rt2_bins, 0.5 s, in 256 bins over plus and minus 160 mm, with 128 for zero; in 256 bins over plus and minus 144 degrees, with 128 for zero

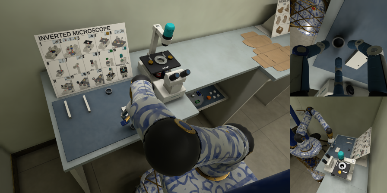R 347 186 56, 0 -1 -100, 100 2 0, 46, tips 0 -31 147, 27 15 147, -27 15 147. Base. Camera 11 409 754, 50 -37 -78, -44 -89 14

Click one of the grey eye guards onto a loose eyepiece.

0 128 129 126 128 128 128 172 128 128 128 128 128 128 128 128 128 128 128 128
